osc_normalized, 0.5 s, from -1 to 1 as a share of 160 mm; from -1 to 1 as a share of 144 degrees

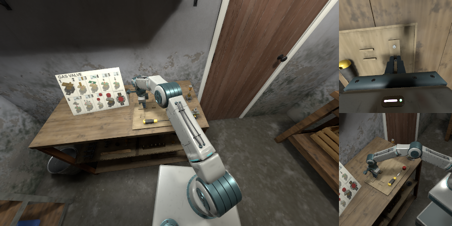R 613 400 35, 0 -1 -100, 98 19 0, 8. Camera 0 156 691, 64 4 -77, 7 -100 0

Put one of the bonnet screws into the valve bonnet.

[-0.006, -0.030, 0.233, 0.000, 0.000, 0.000, 1.00]
